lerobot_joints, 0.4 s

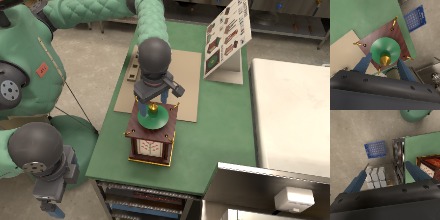R joints 23 119 -5 110 122 -99 15, 492 -627 276, 0 0 -100, 0 100 0, 110. L joints 111 -7 -79 71 107 -104 -144, 673 -337 257, 0 0 -100, -73 -69 0, 72. Torso joints 474. Base. Camera 718 -836 896, -1 61 -80, 100 7 4
{"right_j1.pos": 23.4, "right_j2.pos": 118.8, "right_j3.pos": -5.0, "right_j4.pos": 109.9, "right_j5.pos": 122.0, "right_j6.pos": -98.8, "right_j7.pos": 15.2, "right_grip.pos": 100, "left_j1.pos": 110.7, "left_j2.pos": -6.8, "left_j3.pos": -78.7, "left_j4.pos": 71.5, "left_j5.pos": 107.0, "left_j6.pos": -104.2, "left_j7.pos": -144.3, "left_grip.pos": 65, "t1.pos": 473.7, "forward.pos": 0.0, "left.pos": 0.0, "turn_left.pos": 0.0}

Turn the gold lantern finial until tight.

{"right_j1.pos": 23.4, "right_j2.pos": 118.8, "right_j3.pos": -5.0, "right_j4.pos": 110.0, "right_j5.pos": 121.9, "right_j6.pos": -98.7, "right_j7.pos": 15.3, "right_grip.pos": 100, "left_j1.pos": 116.5, "left_j2.pos": -6.2, "left_j3.pos": -80.1, "left_j4.pos": 68.4, "left_j5.pos": 112.6, "left_j6.pos": -105.2, "left_j7.pos": -146.7, "left_grip.pos": 100, "t1.pos": 474.4, "forward.pos": 0.0, "left.pos": 0.0, "turn_left.pos": 0.0}
